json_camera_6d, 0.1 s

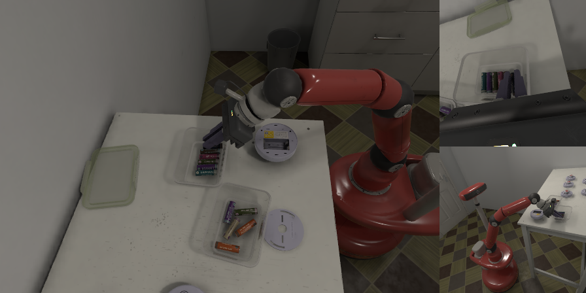R -27 -13 667, -68 47 56, -3 -78 62, 9. Camera 1519, -7 -55 -83
{"arm": {"position": [-0.027, -0.013, 0.667], "rotation": [-0.731, -0.404, -0.550, -0.032, -0.784, 0.619], "gripper": 0.009}}

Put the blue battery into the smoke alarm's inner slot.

{"arm": {"position": [-0.027, -0.011, 0.670], "rotation": [-0.738, -0.399, -0.544, -0.031, -0.785, 0.619], "gripper": 0.009}}
